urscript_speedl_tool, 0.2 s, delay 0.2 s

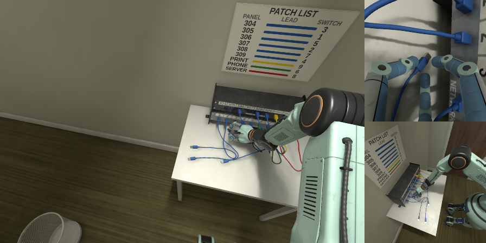R 284 730 507, -33 69 64, 60 -37 71, 25, tips 0 -21 147, 18 10 146, -18 10 146. Base. Camera 758, 0 78 62, 100 0 0

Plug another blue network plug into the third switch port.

speedl(in_tool([-0.003, -0.001, 0.005, 0.00, 0.00, 0.00]), a=5)
rq_move(209)
set_thumb([0.000, 0.000, 0.000])
set_index([0.000, 0.000, 0.000])
set_middle([0.000, -0.002, 0.005])
set_base([0.000, 0.000, 0.00])
